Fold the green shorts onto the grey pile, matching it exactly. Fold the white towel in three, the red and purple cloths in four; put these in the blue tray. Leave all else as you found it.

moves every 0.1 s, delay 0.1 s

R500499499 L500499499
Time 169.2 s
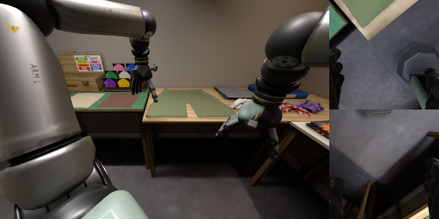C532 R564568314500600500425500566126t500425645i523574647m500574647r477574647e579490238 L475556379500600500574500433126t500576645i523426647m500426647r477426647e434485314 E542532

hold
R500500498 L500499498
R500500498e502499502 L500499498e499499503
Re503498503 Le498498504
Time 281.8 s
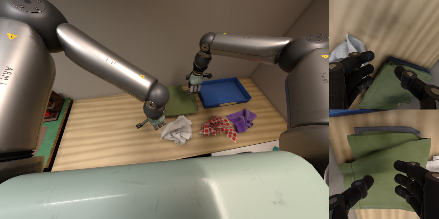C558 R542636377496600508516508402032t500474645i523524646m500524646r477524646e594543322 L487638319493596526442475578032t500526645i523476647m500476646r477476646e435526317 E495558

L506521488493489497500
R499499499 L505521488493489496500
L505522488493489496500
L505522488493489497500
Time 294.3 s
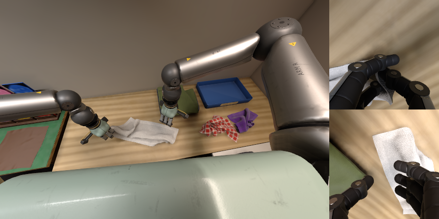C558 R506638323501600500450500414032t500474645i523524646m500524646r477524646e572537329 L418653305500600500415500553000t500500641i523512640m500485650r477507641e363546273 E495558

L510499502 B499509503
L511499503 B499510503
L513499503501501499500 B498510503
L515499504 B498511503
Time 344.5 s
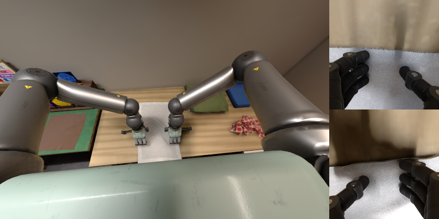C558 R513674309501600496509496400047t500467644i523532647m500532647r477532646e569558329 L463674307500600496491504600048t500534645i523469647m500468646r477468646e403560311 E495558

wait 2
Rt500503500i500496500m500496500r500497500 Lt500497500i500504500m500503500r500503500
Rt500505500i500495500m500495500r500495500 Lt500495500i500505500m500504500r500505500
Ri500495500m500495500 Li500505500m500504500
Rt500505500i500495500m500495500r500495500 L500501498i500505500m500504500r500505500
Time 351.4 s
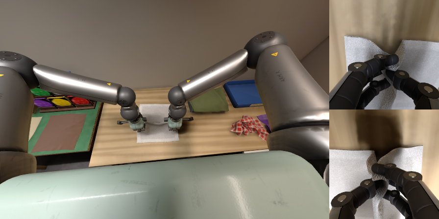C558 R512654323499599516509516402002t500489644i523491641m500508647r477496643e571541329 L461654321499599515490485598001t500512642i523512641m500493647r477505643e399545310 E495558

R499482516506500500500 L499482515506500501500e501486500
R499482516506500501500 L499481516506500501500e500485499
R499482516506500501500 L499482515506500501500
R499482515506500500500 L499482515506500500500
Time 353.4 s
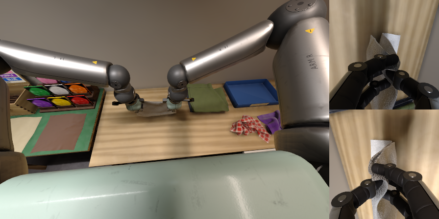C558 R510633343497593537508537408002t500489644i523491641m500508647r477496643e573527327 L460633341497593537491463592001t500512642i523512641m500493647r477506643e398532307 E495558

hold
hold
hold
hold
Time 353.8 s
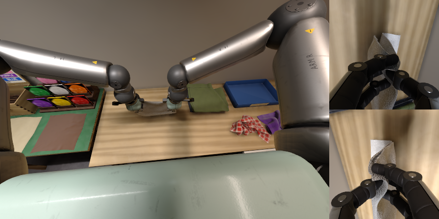C558 R510633343497593537508537408002t500489644i523491641m500508647r477496643e573527327 L460633341497593537491463592001t500512642i523512641m500493647r477506643e398532307 E495558

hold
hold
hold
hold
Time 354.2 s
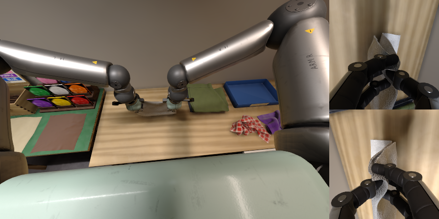C558 R510633343497593537508537408002t500489644i523491641m500508647r477496643e573527327 L460633341497593537491463592001t500512642i523512641m500493647r477506643e398532307 E495558

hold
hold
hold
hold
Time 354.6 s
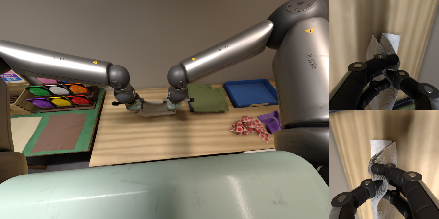C558 R510633343497593537508537408002t500489644i523491641m500508647r477496643e573527327 L460633341497593537491463592001t500512642i523512641m500493647r477506643e398532307 E495558

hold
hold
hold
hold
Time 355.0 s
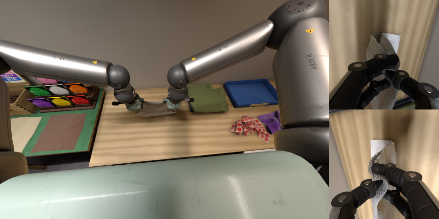C558 R510633343497593537508537408002t500489644i523491641m500508647r477496643e573527327 L460633341497593537491463592001t500512642i523512641m500493647r477506643e398532307 E495558

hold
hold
R501504495 L501503494
R502509490 L501508489
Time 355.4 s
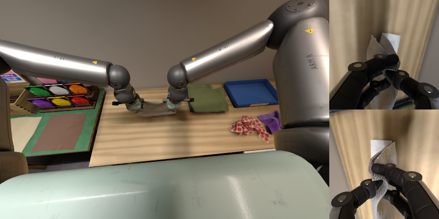C558 R510634342497593537508537408002t500489644i523491641m500508647r477496643e573528327 L460633340497593537491463592001t500512642i523512641m500493647r477506643e398532307 E495558

R502511488 L502511487
R502511488 L502511487
R502511488500500501500 L501510488
R502510488 L501510488
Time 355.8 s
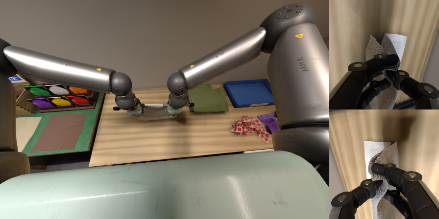C558 R511639337497593537508537408002t500489644i523491641m500508647r477496643e572532328 L460638335497593537491463592001t500512642i523512641m500493647r477506643e399536309 E495558

R502509488e495505502 L502510487e505505503
R502509486 L502509486
R501509486 L501508486
R501508486 L501508486
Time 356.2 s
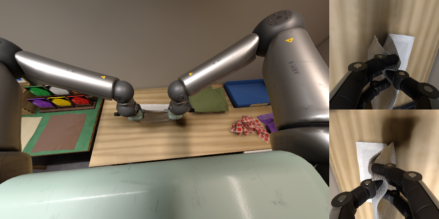C558 R511643332496593537508537407002t500489644i523491641m500508647r477496643e569534329 L461643330497593537491463592001t500512642i523512641m500493647r477506643e401538310 E495558

R502508487 L501509486
R502509486 L502509486
R501508486 L502508486
R501508486 L501508486
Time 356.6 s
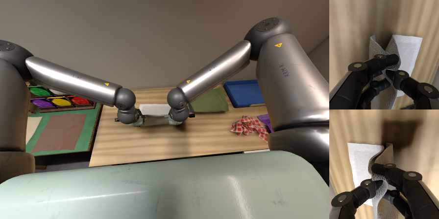C558 R512647327496593537508537407002t500489644i523491641m500508647r477496643e566538330 L461647324497593537491463592001t500512642i523512641m500493647r477506643e403542311 E495558

R501509486 L501509486
R502511485 L501510486
R502511486 L502511486
R502511486 L502511486
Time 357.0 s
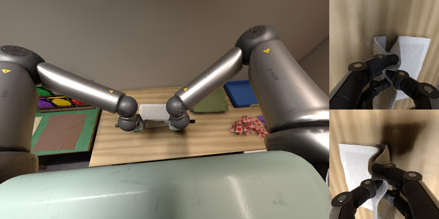C558 R512652321496593537508537407002t500489644i523491641m500508647r477496643e563543330 L462652319497593537491463592001t500512642i523512641m500493647r477506643e406546313 E495558

R501511485 L502511485
R501511485 L502511485
R501511486 L501511486
R502511485e489510500 L501511486e511509502
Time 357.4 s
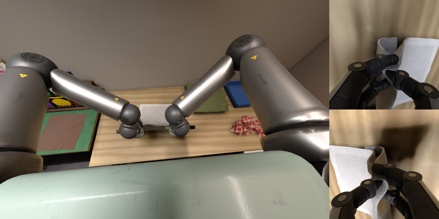C558 R513657315496593537508537407002t500489644i523491641m500508647r477496643e558548331 L462657313497593537491463592001t500512642i523512641m500493647r477506643e409552314 E495558

R502511485 L502511485e511510503
R501511486 L502511486
R501511486 L501511486
R501511486 L501511486
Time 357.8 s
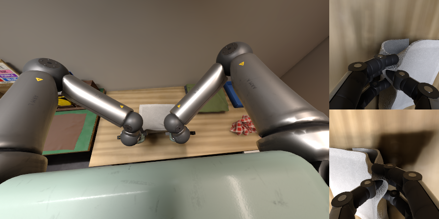C558 R513662309496593537508537407002t500489644i523491641m500508647r477496643e553553330 L463662307497593537491463592001t500512642i523512641m500493647r477506643e413557315 E495558

R502510487 L501510488
R501508489501499500500 L502508489
R501507490 L502507489
R501507490 L501507489
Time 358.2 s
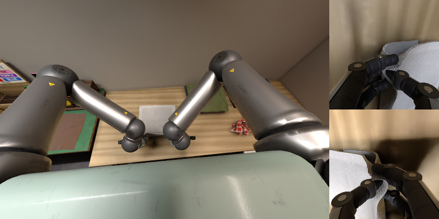C558 R514666305496593537509538408002t500489644i523491641m500508647r477496643e548559329 L463666303497593537491463592001t500512642i523512641m500493647r477506643e417562316 E495558

R501507490 L501507490
R501507490 L501508490
R501508489 L501508490
R501507490 L502507491
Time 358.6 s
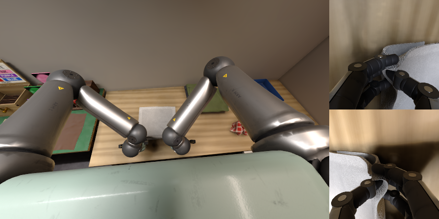C558 R514670301496593537509538408002t500489644i523491641m500508647r477496643e545563328 L464670299497593537491463592001t500512642i523512641m500493647r477506643e420567316 E495558

R501504494 L501503494
hold
hold
L501500499
Rm500482492 Lt500481490i500501499r500506497
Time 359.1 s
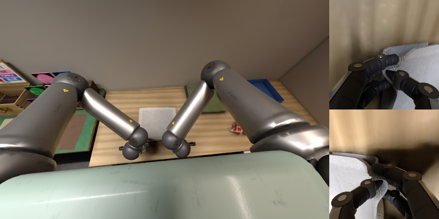C558 R514671300496593537509538408002t500489644i523491641m500508647r477496643e544565328 L464671297497593537491463592001t500512642i523512641m500493647r477506643e421568315 E495558

R500499497499500500500t500514492i500507502m500490495r500503500 L501499496t500489495i500491503m500508496r500497500
R501498495498500500500t500496499i500520505m500507499r500517503 L500498494499500500500t500505500i500478505m500492499r500480503
R501497494498500499500t500483501i500534505m500518499r500530503 L501498494498500500500t500516503i500465506m500481500r500475503
R500498494498500499500t500480502m500517500r500528503 L501498494497500500500t500520503i500469504m500480500r500470503
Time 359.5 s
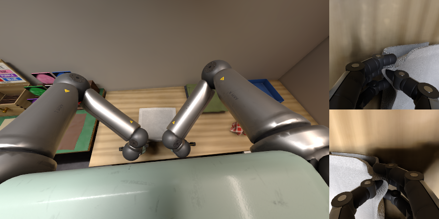C558 R515671298496593535509536407006t500488643i523501644m500512647r477504645e545564328 L464671296497593536491464593006t500512642i523500644m500489646r477496644e421568315 E495558

R500498494498500500500t500482502i500520501m500515500r500519501 L501498493497500500500m500484500r500481501
R501498494498501500500t500491500i500511500m500507500 L501498494498500500500t500508501i500488501m500493500r500489501
R501498494498501500500i500505500r500503500 L501498494498500500500i500494500
R501498494497500500500 L501498494498500500500i500497500r500498500
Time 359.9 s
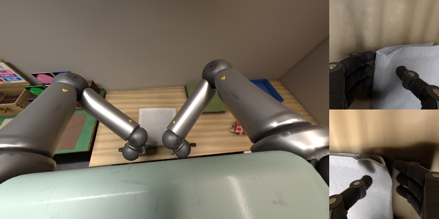C558 R515670296497594533508533406040t500470645i523527646m500528647r477528646e545564328 L464670294497594533491467594040t500529645i523474647m500472647r477473647e420568315 E495558

R501498494 L501497493498500500500
R500498494498500500500 L501497494498500500500
R500498493497500499500 L501498494498500500500
R501498494 L501498494497500500500
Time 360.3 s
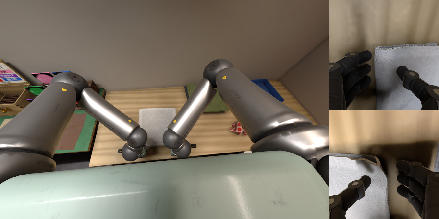C558 R515670294497596529508529405041t500470644i523528646m500528647r477528646e547564328 L464670292497595530491470595040t500530645i523472647m500472647r477472647e420567315 E495558

R501498495498500500500 L501498493
R500498495498500500500 L500498494498501500500
R500498496
hold
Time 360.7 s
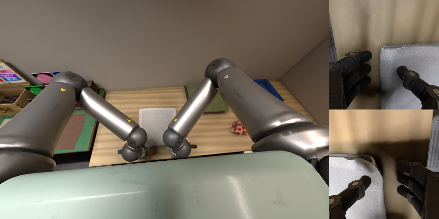C558 R515669292498597526509526404041t500470644i523528646m500528647r477528646e547563329 L464669289497596526492474596040t500530645i523472647m500472647r477472647e419567315 E495558

hold
hold
R502494499498500500500t500496500i500505500m500504500r500504500 L500493498498499499500t500503500i500497500m500497500r500497500e496490500
R503488498496500500500t500494500i500506500m500506500r500506500 L499487496497499499500t500506500i500494500m500494500r500494500e492485501
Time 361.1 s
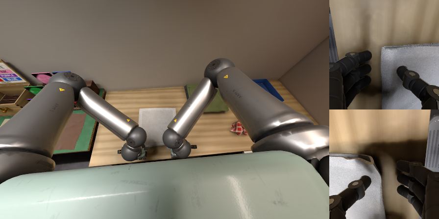C558 R515668292498597525509525404042t500469644i523528646m500529647r477529646e548562329 L464668289497597525491475596041t500530645i523472647m500471647r477472647e418565316 E495558

R504485497496500500500m500505500 L499484496496500499500
R503485497496500500500i500503500 L498485496496500500500
R503485497496500500500e512483502 L498485496496500500500
R503485500496500500500 L498485498496500500500
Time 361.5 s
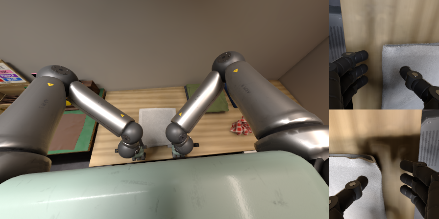C558 R516662291498598519509519402051t500465644i523533646m500534647r477533646e553556330 L464662288498598519491481598051t500535645i523467647m500466647r477467646e414559316 E495558

R504488509496500499500 L495487508496500499500
R505490519496500499500 L492490518496499499500
R504490526496500500500 L492491523496499500500
R504491527496500500500 L492491523496500500500
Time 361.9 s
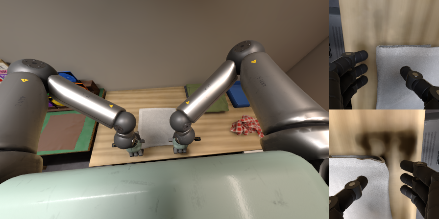C558 R518657298499599513509513401052t500464644i523533646m500534647r477534646e566549330 L461657294499599513490487599051t500535645i523466647m500466647r477466646e403552312 E495558

R505491526496500500500 L492490523497501500500
R505491525496500500500 L491490523497500499500
R504491525497500500500 L491491523496500499500
R505491526497500500500 L491491523496500500500
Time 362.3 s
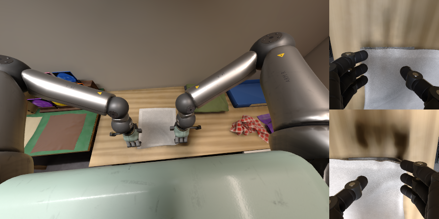C558 R520653310499600507509507401052t500464644i523533646m500534647r477534646e578543328 L457653304500600508491492599052t500535645i523466647m500466647r477466646e393547306 E495558

R505491526496500500500 L491491523496500500500e492489494
R505491526496500500500 L492491524496500500500e493487495
R504491526496500499500 L492491524497500500500
R504491524497500499500 L492491521497500500500
